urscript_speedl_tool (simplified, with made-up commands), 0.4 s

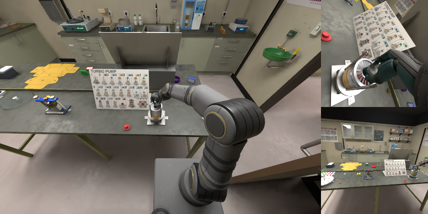R -30 524 466, -1 100 4, -65 -4 75, 20, tips 13 17 104, 12 62 105, 5 37 62. Base. Head 0 50. Camera 688, 0 77 64, 100 0 0

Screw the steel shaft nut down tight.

speedl(in_tool([0.002, 0.002, -0.001, -0.02, 0.10, -1.90]), a=5)
rq_move(192)
set_thumb([0.000, 0.000, 0.000])
set_index([0.000, 0.000, 0.000])
set_middle([0.000, 0.000, 0.000])
set_base([0.000, 0.000, 0.000])
set_head([0.00, 0.00])
